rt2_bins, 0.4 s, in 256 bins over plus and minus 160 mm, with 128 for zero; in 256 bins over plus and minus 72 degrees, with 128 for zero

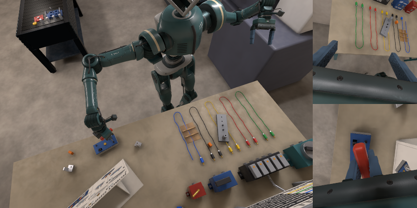R 256 -660 138, 1 0 -100, 96 28 1, 16. L 343 339 321, 58 -45 -68, -42 -88 23, 110. Base. Camera 700 -551 1025, -45 22 -87, 55 83 -7

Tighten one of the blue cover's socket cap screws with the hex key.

0 130 127 125 128 128 128 255 128 128 128 128 128 128 0 128 128 128
